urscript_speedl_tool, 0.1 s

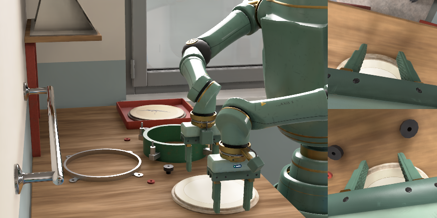R 105 553 1371, -1 100 1, 98 0 21, 61. L 157 551 1125, -1 100 0, -98 -1 -21, 60. Base. Camera 583, 0 28 96, 100 0 0

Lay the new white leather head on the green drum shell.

speedl(in_tool([-0.009, 0.002, 0.049, 0.00, 0.00, 0.00]), a=5) # right
rq_move(114) # right
speedl(in_tool([-0.007, -0.003, 0.048, 0.00, 0.00, 0.00]), a=5) # left
rq_move(115) # left
set_base([0.000, 0.000, 0.00])
